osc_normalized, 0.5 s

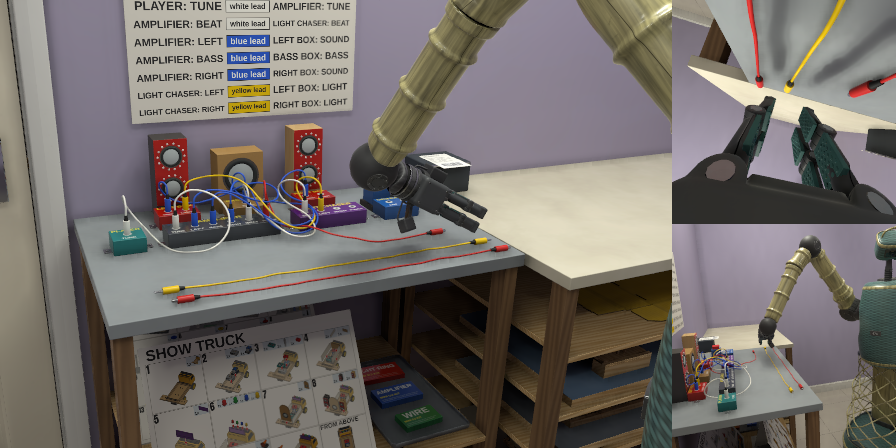R 618 -473 66, -48 -73 -48, 83 -55 1, 34. Base. Camera 131 739 503, 51 -79 -34, -83 -55 3

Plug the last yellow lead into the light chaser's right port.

[-0.060, -0.062, -0.098, -0.001, 0.000, 0.014, 0.70, 0.000, 0.000, 0.000]
